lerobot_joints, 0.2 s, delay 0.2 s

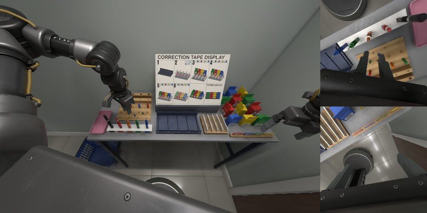R joints -39 135 32 120 -59 21 153, 445 -385 210, 0 0 -100, 0 -100 0, 110. L joints 116 43 -117 130 -71 9 -29, 420 287 151, 0 0 -100, 38 92 0, 25. Torso joints 754. Camera 125 21 597, 63 18 -76, 27 -96 0
{"right_j1.pos": -38.8, "right_j2.pos": 134.9, "right_j3.pos": 32.2, "right_j4.pos": 119.8, "right_j5.pos": -59.2, "right_j6.pos": 21.1, "right_j7.pos": 152.8, "right_grip.pos": 100, "left_j1.pos": 115.8, "left_j2.pos": 43.4, "left_j3.pos": -117.4, "left_j4.pos": 129.5, "left_j5.pos": -71.1, "left_j6.pos": 8.7, "left_j7.pos": -29.5, "left_grip.pos": 22, "t1.pos": 754.3}

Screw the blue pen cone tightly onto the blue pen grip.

{"right_j1.pos": -38.8, "right_j2.pos": 134.8, "right_j3.pos": 32.2, "right_j4.pos": 119.8, "right_j5.pos": -59.2, "right_j6.pos": 21.1, "right_j7.pos": 152.7, "right_grip.pos": 100, "left_j1.pos": 111.1, "left_j2.pos": 42.9, "left_j3.pos": -117.6, "left_j4.pos": 122.8, "left_j5.pos": -70.7, "left_j6.pos": 6.2, "left_j7.pos": 19.2, "left_grip.pos": 22, "t1.pos": 754.5}
